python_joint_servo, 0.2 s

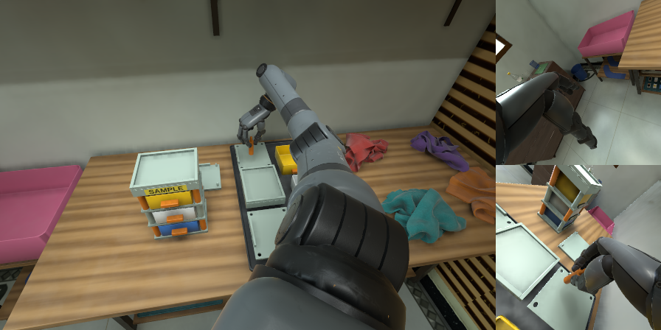R joints 18 66 20 45 85 -96 -87, 420 -686 136, 1 0 -100, 67 74 1, 8, tips 17 34 123, 24 57 124, 6 60 124, -14 43 56. L joints 10 -9 5 144 -8 -115 -9, 427 269 244, 0 0 -100, -100 0 0, 96, tips 17 13 122, 29 -106 123, 6 -107 125, -18 -107 121. Torso joints 653. Base. Head -61 42. Camera 91 -73 654, 36 -65 -67, -87 -49 0
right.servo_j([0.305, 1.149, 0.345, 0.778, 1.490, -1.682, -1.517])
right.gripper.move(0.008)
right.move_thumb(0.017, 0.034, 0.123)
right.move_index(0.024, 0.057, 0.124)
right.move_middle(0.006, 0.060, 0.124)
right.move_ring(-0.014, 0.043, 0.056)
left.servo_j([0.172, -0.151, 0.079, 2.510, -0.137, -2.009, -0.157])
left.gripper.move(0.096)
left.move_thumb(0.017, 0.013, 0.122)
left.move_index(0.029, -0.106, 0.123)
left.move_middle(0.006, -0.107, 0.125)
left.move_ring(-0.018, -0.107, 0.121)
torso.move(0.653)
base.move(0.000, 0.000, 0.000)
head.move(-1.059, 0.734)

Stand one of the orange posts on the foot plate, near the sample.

right.servo_j([0.342, 1.107, 0.273, 0.869, 1.500, -1.662, -1.458])
right.gripper.move(0.000)
right.move_thumb(0.020, 0.057, 0.114)
right.move_index(0.023, 0.045, 0.119)
right.move_middle(0.006, 0.047, 0.118)
right.move_ring(-0.013, 0.043, 0.056)
left.servo_j([0.174, -0.151, 0.080, 2.512, -0.136, -2.012, -0.157])
